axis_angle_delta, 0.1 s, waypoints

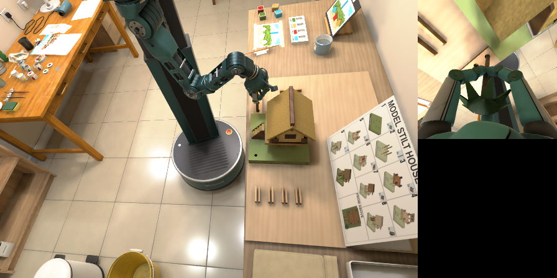R 234 343 122, 0 0 -100, 7 -100 0, 6, tips 0 -11 152, 7 4 151, -12 7 152. Base. Camera 936 177 975, -55 -8 -83, 17 96 -20

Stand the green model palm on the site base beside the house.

position: 0.4 -0.2 3.3; rotation: 0.86 0.51 0.02 0.9; gripper: 0.0; thumb: 0.0 1.1 -0.6; index: -1.3 -0.8 -0.8; middle: 1.2 -1.0 -0.8
base: -0.1 0.0 0.0
